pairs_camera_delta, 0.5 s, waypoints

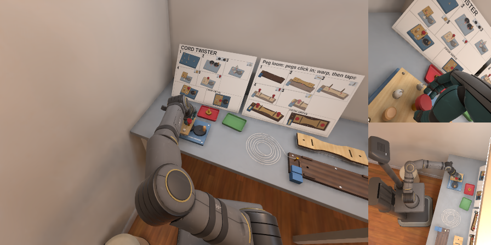R 24 -11 724, -1 65 76, 55 -63 55, 32, tips 14 17 104, 20 62 105, 5 62 105. Base. Head 7 50. Camera 618, 0 -65 -76

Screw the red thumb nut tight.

position x=+0 y=+0 z=+0 rotation rx=+0.6 ry=-5.1 rz=-7.0 grip=-5 thumb thumb_x=-1 thumb_y=+4 thumb_z=+0 index index_x=+0 index_y=-5 index_z=+0 middle middle_x=+0 middle_y=-3 middle_z=+1 | base forward=+0 left=+0 turn_left=+0.0
